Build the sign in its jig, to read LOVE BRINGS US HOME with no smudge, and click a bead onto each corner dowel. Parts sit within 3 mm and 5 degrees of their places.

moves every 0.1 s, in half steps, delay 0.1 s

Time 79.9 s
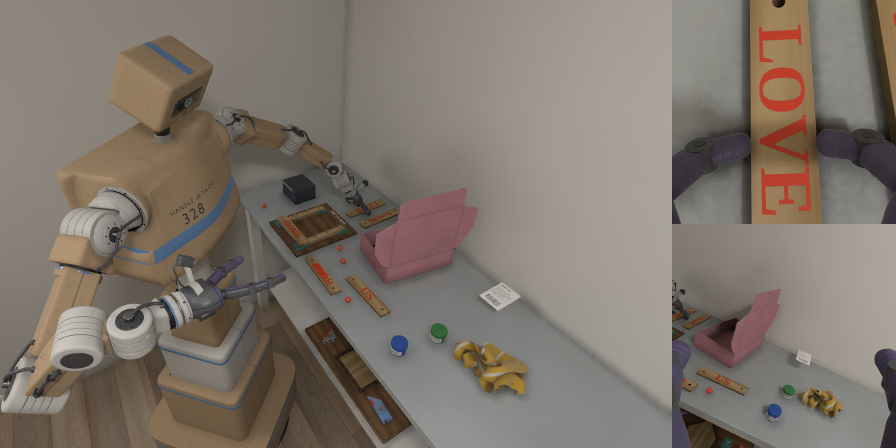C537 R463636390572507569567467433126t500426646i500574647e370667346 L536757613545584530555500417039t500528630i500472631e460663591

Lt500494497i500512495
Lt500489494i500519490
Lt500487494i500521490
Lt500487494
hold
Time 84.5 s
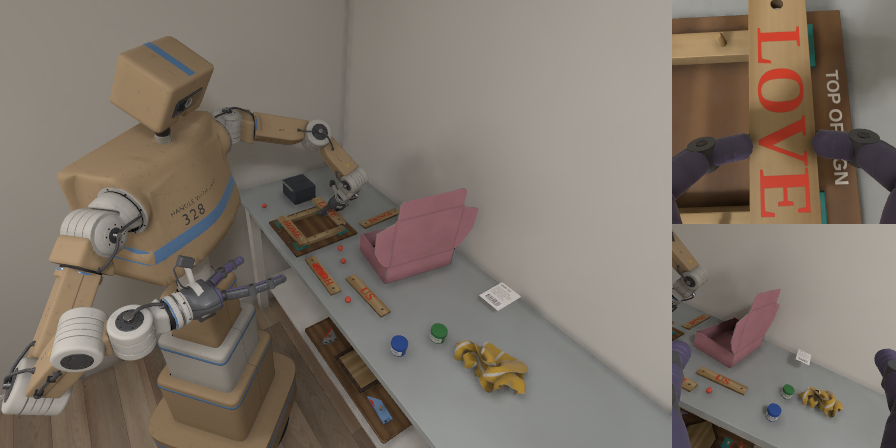C537 R463636390572507569567467433126t500426646i500574647e370667346 L499742585471583547585500553036t500526630i500473630e484645562

L498514502
L498514502
L498514500
L498514500
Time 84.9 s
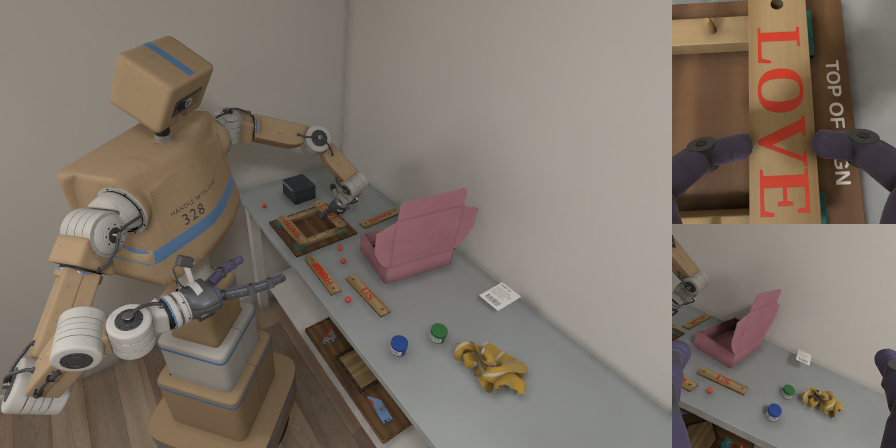C537 R463636390572507569567467433126t500426646i500574647e370667346 L499746585471583547585499553036t500526630i500473630e484649560

L498514500
L496514500
hold
L498500502
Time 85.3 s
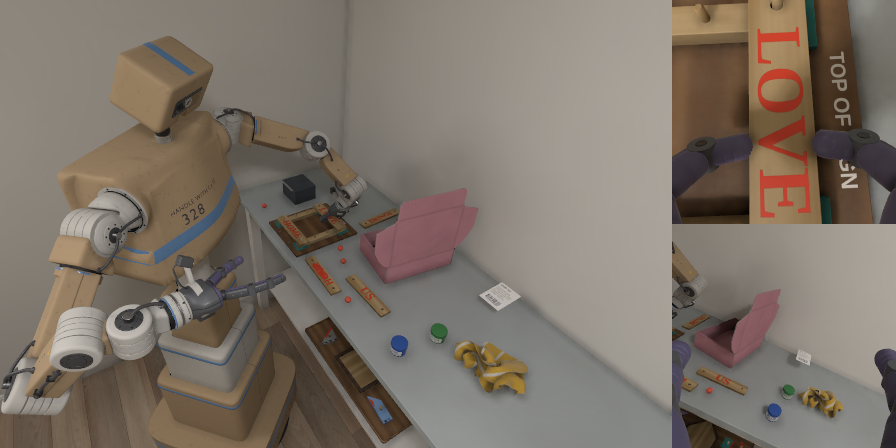C537 R463636390572507569567467433126t500426646i500574647e370667346 L499750585471583547585499553036t500526629i500473630e483652558

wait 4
L496498500
L496498502
L496498502
hold
